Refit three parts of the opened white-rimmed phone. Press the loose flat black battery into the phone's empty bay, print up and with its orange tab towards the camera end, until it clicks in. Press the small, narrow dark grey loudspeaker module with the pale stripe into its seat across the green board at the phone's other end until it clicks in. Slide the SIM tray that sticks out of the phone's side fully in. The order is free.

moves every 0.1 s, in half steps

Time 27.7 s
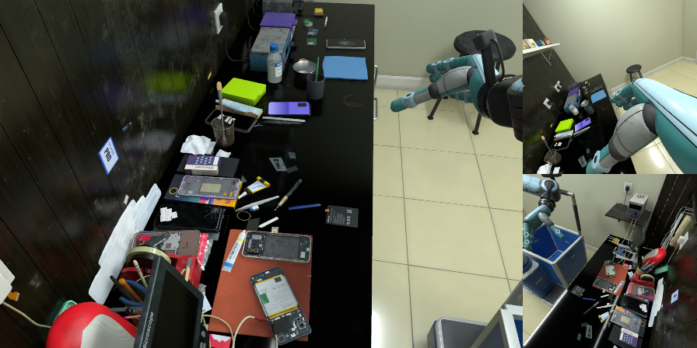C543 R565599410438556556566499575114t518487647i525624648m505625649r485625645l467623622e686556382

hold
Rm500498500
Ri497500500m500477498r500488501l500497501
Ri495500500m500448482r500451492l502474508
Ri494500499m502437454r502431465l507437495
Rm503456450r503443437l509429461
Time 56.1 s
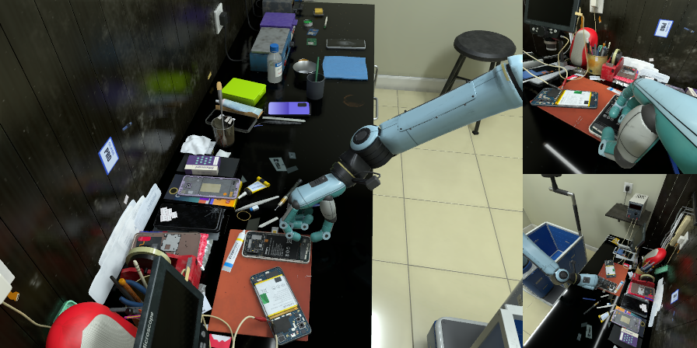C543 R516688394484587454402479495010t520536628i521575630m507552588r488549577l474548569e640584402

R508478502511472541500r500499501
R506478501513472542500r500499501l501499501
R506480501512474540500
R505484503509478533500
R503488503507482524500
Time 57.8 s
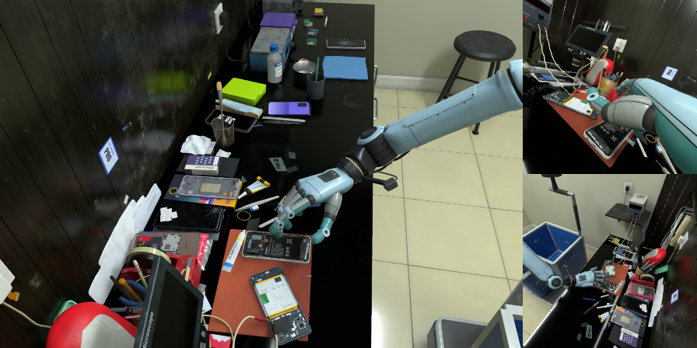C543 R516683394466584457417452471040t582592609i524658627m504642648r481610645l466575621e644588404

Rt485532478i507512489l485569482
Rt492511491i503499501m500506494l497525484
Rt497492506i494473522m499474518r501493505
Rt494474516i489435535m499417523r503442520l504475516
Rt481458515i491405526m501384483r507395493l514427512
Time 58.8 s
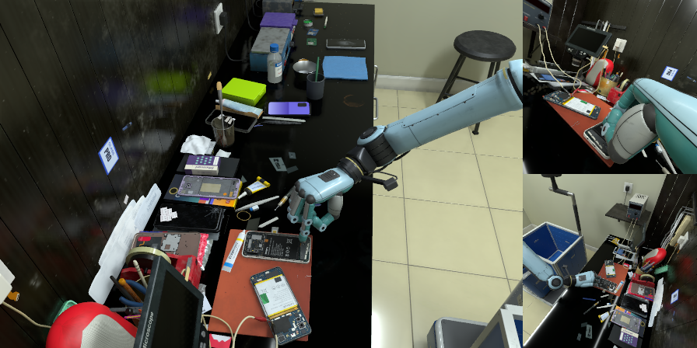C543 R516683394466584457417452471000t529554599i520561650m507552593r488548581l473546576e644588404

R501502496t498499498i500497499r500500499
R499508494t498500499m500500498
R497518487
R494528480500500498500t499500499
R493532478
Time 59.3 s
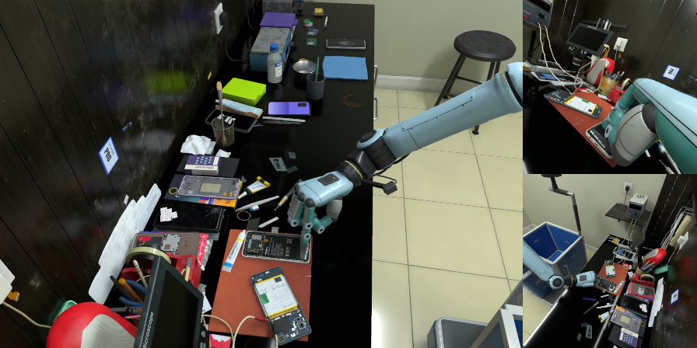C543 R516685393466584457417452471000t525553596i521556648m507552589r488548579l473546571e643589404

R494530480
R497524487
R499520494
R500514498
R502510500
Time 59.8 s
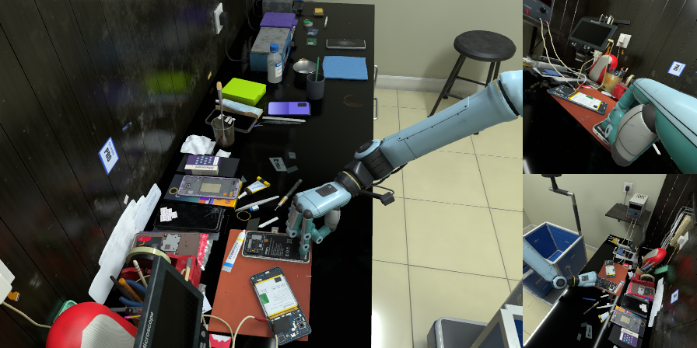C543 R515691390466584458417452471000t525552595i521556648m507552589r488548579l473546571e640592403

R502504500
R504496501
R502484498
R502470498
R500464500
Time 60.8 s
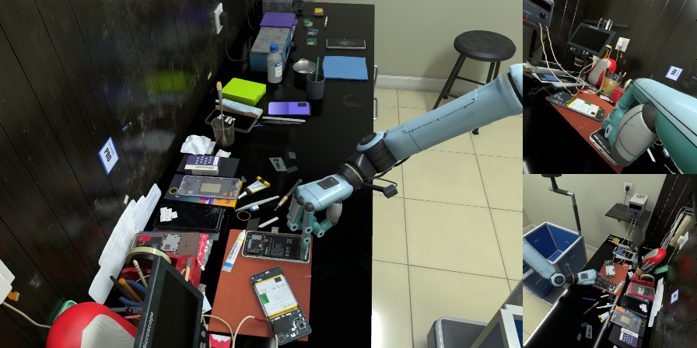C543 R516684390466584458417452471000t525552595i521556648m507552589r488548579l473546571e643589403

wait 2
R503506507
R507514514
R509524523
R509530525
R506532520
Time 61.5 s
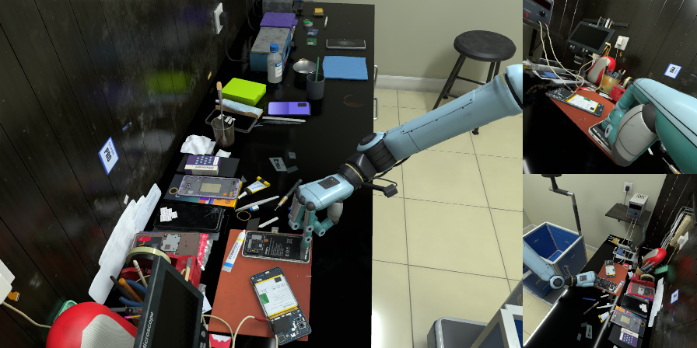C543 R517688393466584458417452471000t525552595i521556648m507552589r488548579l473546571e643590404

R504528511
R501524504
R502520502
R500518500
R502516500
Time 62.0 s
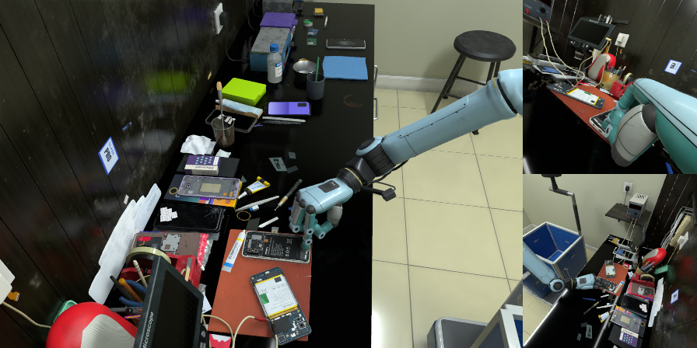C543 R517692394466584457417452471000t525552595i521556648m507552589r488548579l473546571e641592405

R502522500
R502526500
R500530498
R500534498i500501500
R500538498
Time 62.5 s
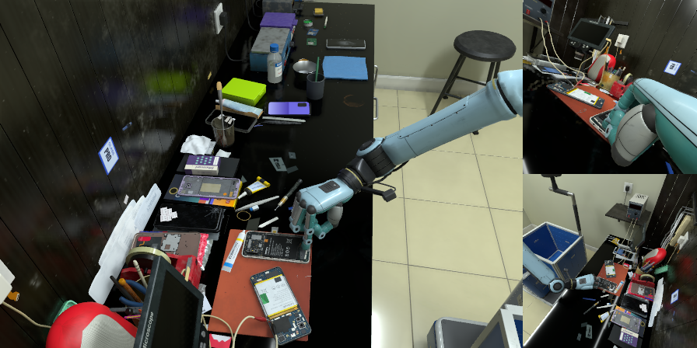C543 R517692394465583457418451471000t525552595i521557648m507552589r488548579l473546571e641593405

R500540498i499503501
Ri499501500
Ri499502501
Ri499502501
Ri499503501
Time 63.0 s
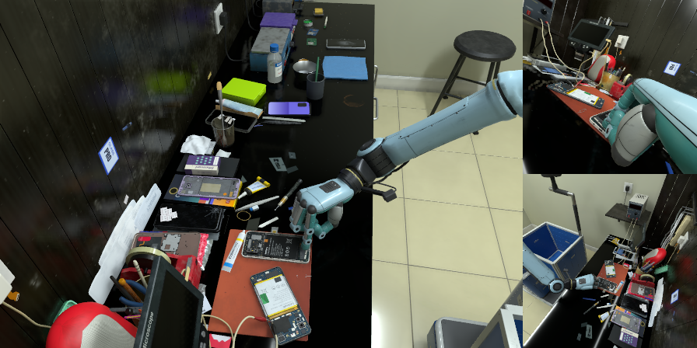C543 R517692395465583457418450471000t525552595i520558649m507552589r488548579l473546571e641593406

Ri499501500
hold
Ri500499500
R500542498501500496500
hold
R500544498
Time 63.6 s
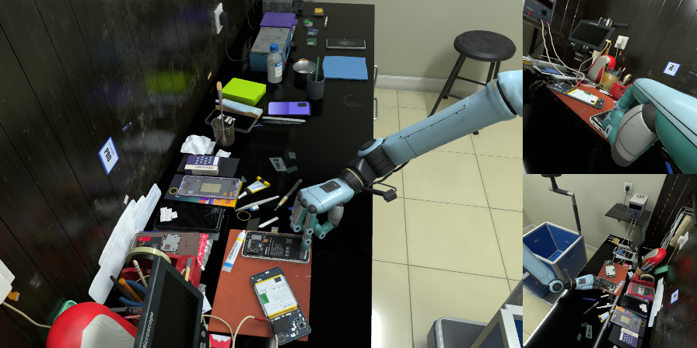C543 R517692395464583457418450471000t525552595i520558649m507552589r488548579l473546571e641593406

hold
R500544498502502492500
Ri500498499
hold
hold
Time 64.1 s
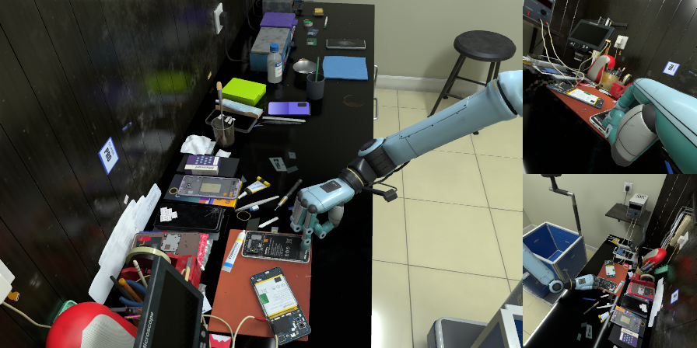C543 R518692395464583457418450472000t525552595i521560649m507552589r488548579l473546571e641593406

R500544498501500496500i499497499
R500546498500500498500i499496499
R500550500501500496500
R500552500i500495498
R500552500502502490500
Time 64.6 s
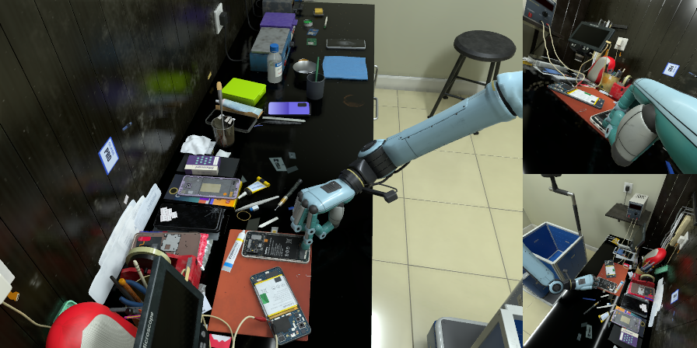C543 R518692395463582456419448471000t525552595i520559649m507552589r488548579l473546571e641594406

Ri500495498
R500552498i500494498
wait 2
R501542496
R501530496
R501518496i501493498
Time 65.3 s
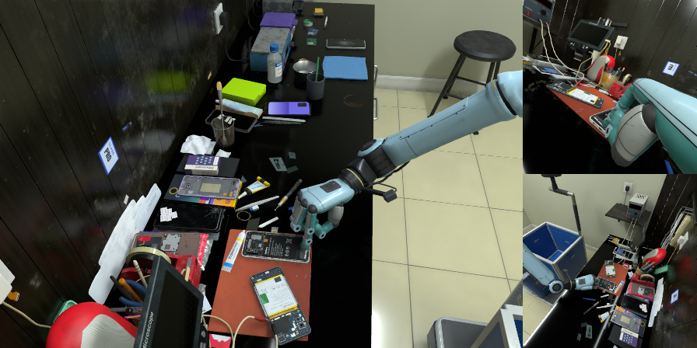C543 R517692395464583457418450472000t525552595i520559649m507552589r488548579l473546571e641593406

R501508496
R501502496
R499494496
Ri501493497
R500494498
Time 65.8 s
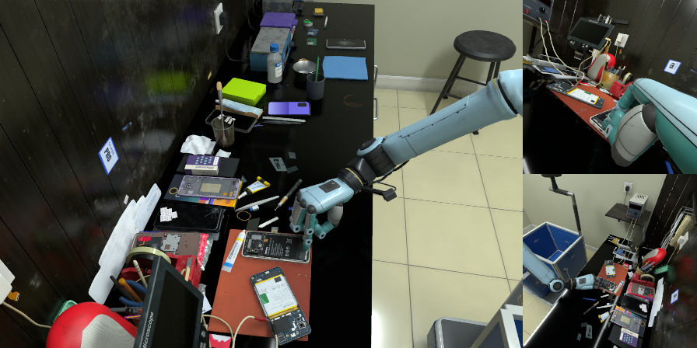C543 R517692394466584457417452472000t525552595i521554647m507552589r488548579l473546571e641592405

Ri500496498
R500496500i500499500
Ri499504502
R500498500
Ri499504501
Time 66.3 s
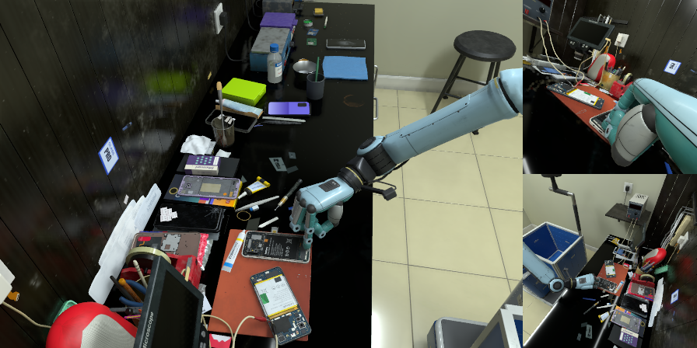C543 R517691394466584457417452472000t525552595i521555648m507552589r488548579l473546571e642592405

hold
R500496500
R500492500500498500500i500502501
R497486503502494502500
R494480507505490505500
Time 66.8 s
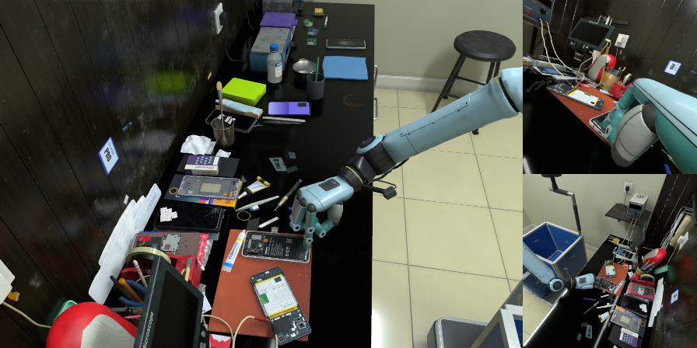C543 R517691394466584457417452471000t525552596i521555648m507552589r488548579l473546571e642592405

R489480514508482510500
R483484519511472513500
R478490524513464515500
R475494527514460518500
R475496529516460520500
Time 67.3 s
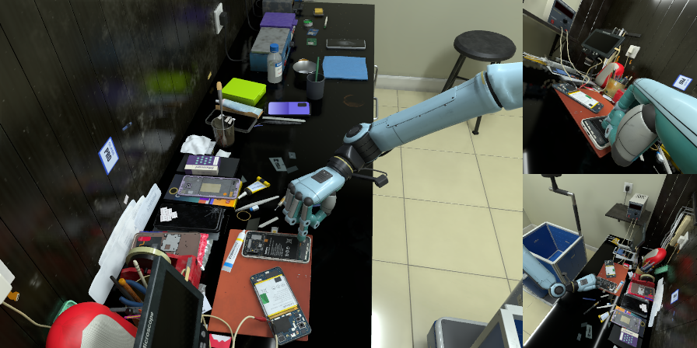C543 R514687398467584458429448452000t525552595i521556648m507552589r488548579l473546571e637595410

R475496531516458520500
R475498529516458520500
R475500531516458520500
R474504533516458520500
R472508535516458520500
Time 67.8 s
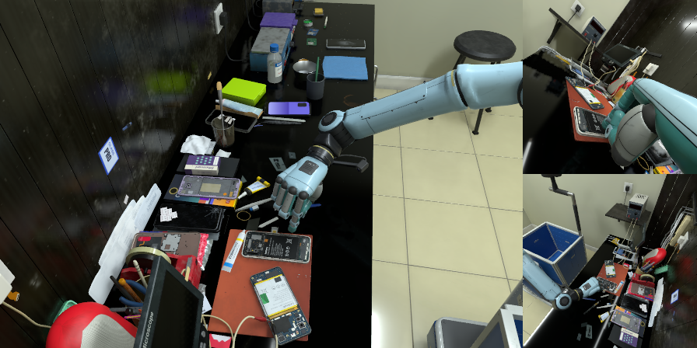C543 R509687405467585458454447428000t525552595i521556648m507552589r488548579l473546571e626603417

R470510534516458520500
R470512534516458520500
R470514534516460520500
R472514535516460518500
R475516531515466516500
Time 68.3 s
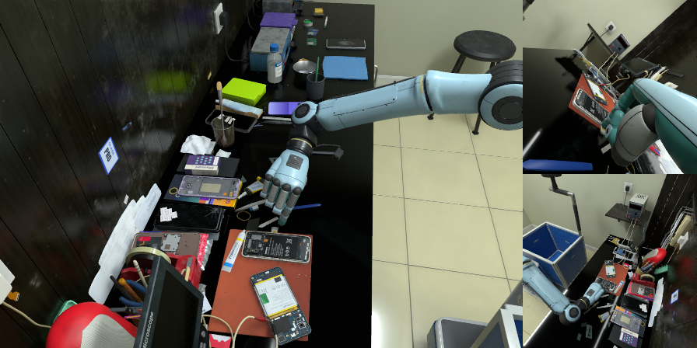C543 R503689412467585459485452413000t525552595i521556648m507552589r488548579l473546571e615615423

R480520524511472513500
R486522515506482510500
R492522506503490505500
R495518503
R498512500
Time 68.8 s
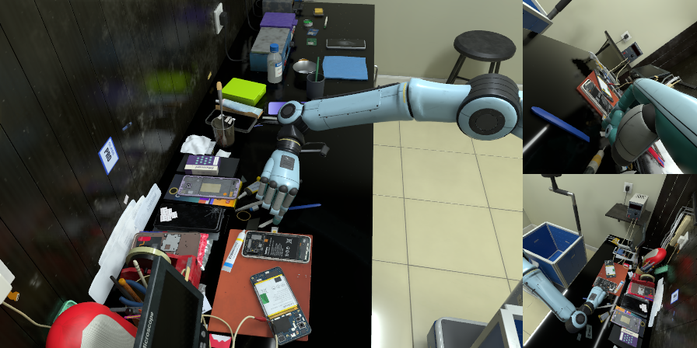C543 R500694415468585459500456410000t525552595i521556648m507552589r488548579l473546571e609623426

hold
R500504500
Ri499501500
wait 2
Ri499503501
hold
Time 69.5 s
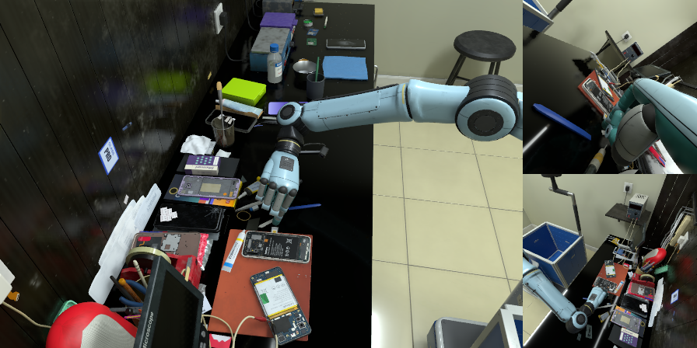C543 R500694415468585459500456410000t525552595i521556648m507552589r488548579l473546571e609623426

R500500498
R501498496
R499494494
R498490491i499500500
R498492491i500499500
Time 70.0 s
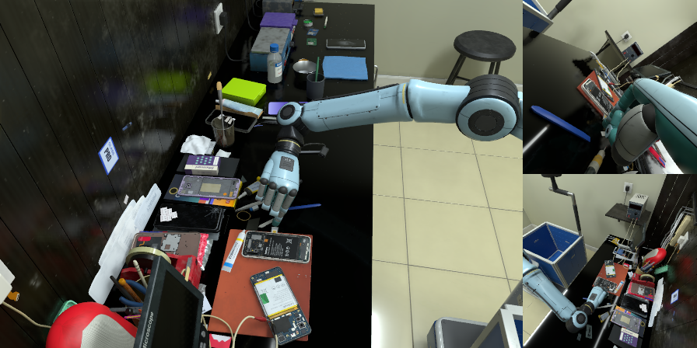C543 R500694414468585459500456410000t525552595i520559649m507552589r488548579l473546571e609623425

R500494492
R499498494
hold
hold
hold
R500498498502498502500
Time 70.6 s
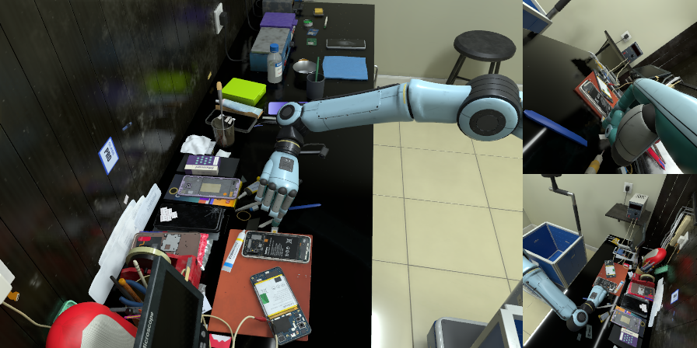C543 R500693413468585459500456410000t525552595i520557648m507552589r488548579l473546571e609622425

R501498494
R500498490i500499500
R499500485
R498500483
R498500481
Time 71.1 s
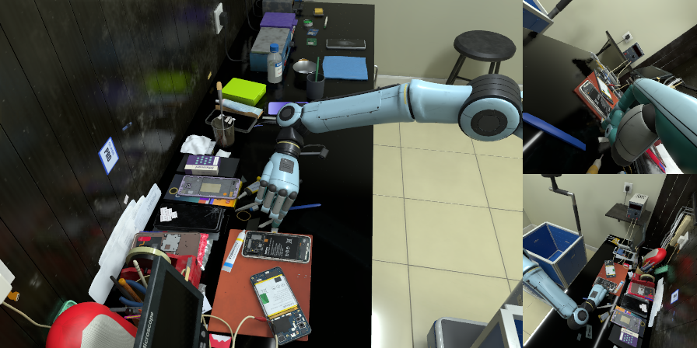C543 R499693411467585459501457410000t525552595i521555648m507552589r488548579l473546571e609622424

R498500481i500502501
R498500483i499503501
R497500485
R499500487i499503501
hold
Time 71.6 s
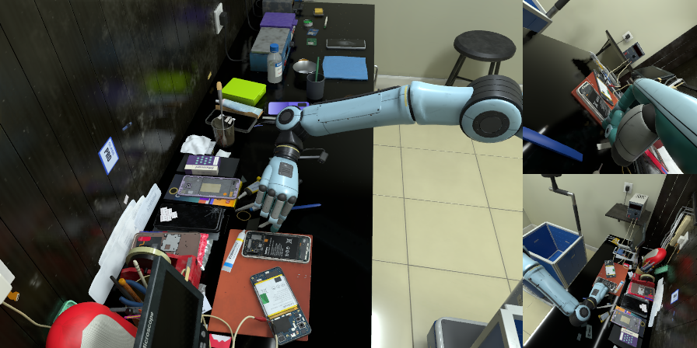C543 R499693408467585459501457410000t525552595i520557648m507552589r488548579l473546571e609621422

R499500494
hold
hold
hold
R502498502
R503496507
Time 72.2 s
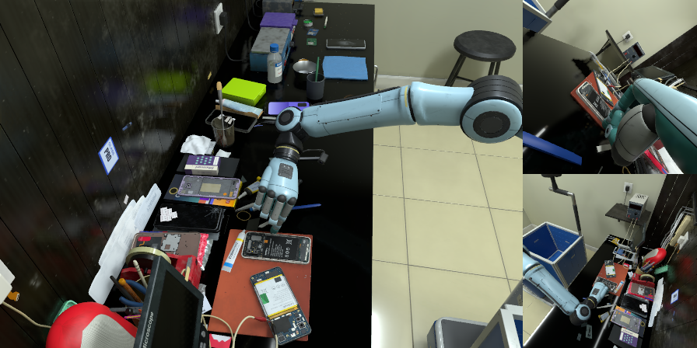C543 R499693407467585459501457410000t525552595i520557648m507552589r488548579l473546571e609621422

R503486513
R504472519502498500500
R511454523i500499500
R521440525
R541432526i500499500
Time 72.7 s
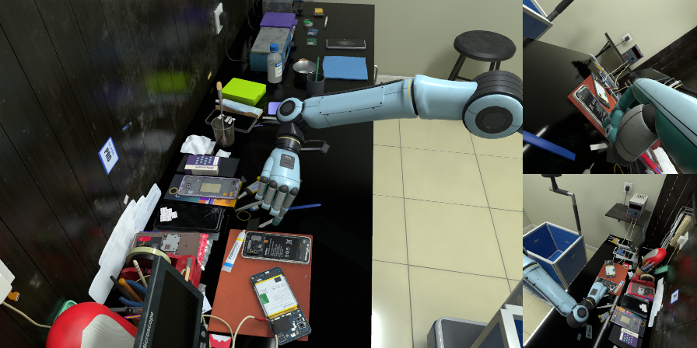C543 R500688410467585459502458409000t525552595i520558648m507552589r488548579l473546571e611618423

R560432526
R580434526
R593438525
R595444524500500500500
R588448520
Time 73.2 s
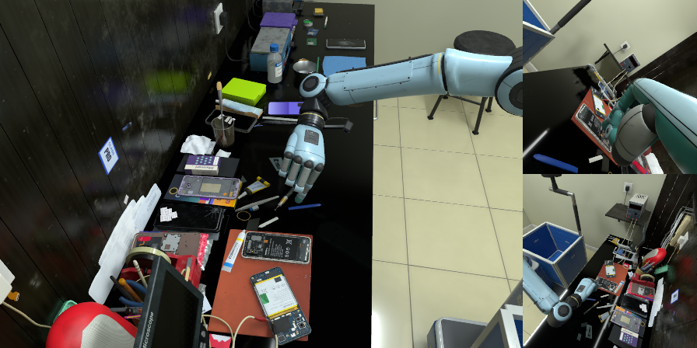C543 R516674416467585460502458409000t525552595i521556648m507552589r488548579l473546571e624605423

R570460516
R551472510
R529486507
hold
R504498501
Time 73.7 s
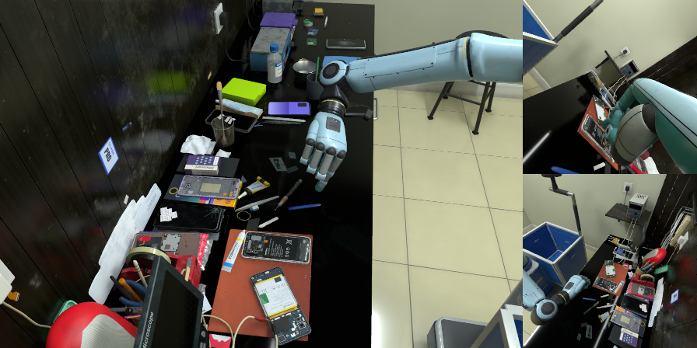C543 R526668418467585460502458409000t525552595i521556648m507552589r488548579l473546571e632598422

hold
hold
Rt500500503i499505502m500500501
Rt499498521i499516504m499501513r500499506l500500501
Rt496478545i500539505m498512537r499500527l501497517
Rt495452547i503551502m498546554r497531558l499512546
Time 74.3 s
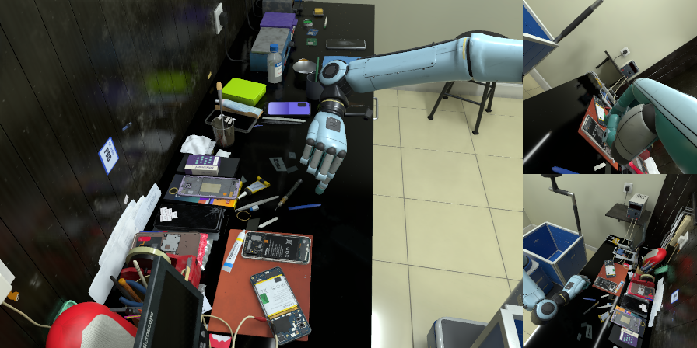C543 R526668418467585460502458409000t523549620i519575652m506553606r488546589l474544576e632598422

Rt495441528i505547497m498568543r497563558l494551555
Rt498460507i505528495m499557519r498573532l493577530
R500498500t499481498i503514497m500528503l495560503
Rt499493498i501507498m500509499r500520498l500523494
Rl500508496
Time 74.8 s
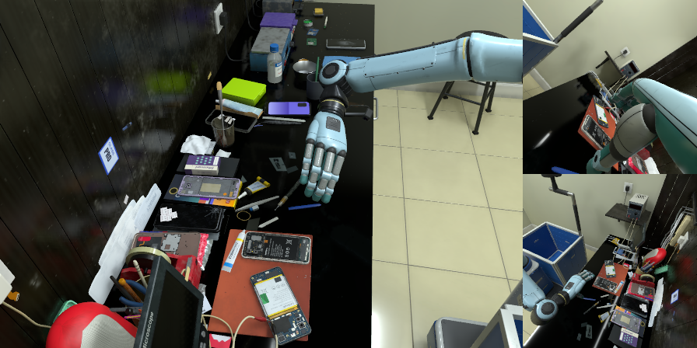C543 R526668418467585460502458409114t518489648i525623649m504623649r485623645l467618625e632598422

Rm500502500
Rt500499500l499502499
Rl500501500
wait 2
Rl500501499
hold
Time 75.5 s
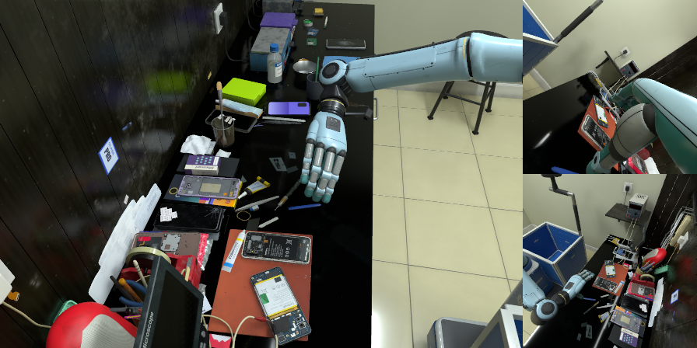C543 R526668418467585460502458409114t518487647i525625648m504625649r485625645l467622623e632598422

hold
Rl500501500
hold
Rl500499501
Rl500499500
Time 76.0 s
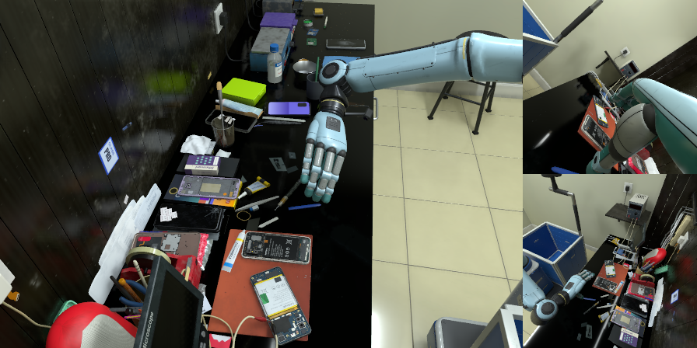C543 R526668418467585460502458409114t518487647i525625648m504625649r485625645l467623622e632598422

hold
hold
hold
hold
hold
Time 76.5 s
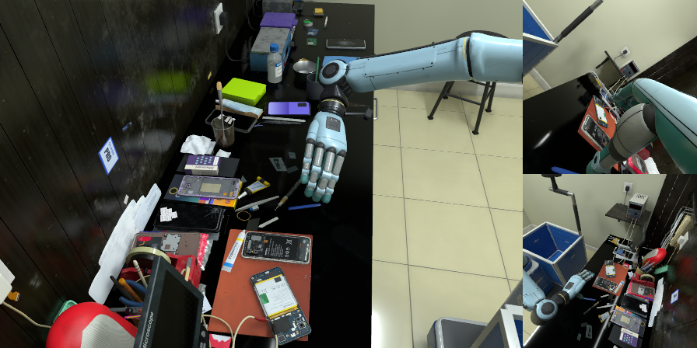C543 R526668418467585460502458409114t518487647i525625648m504625649r485625645l467622623e632598422

done
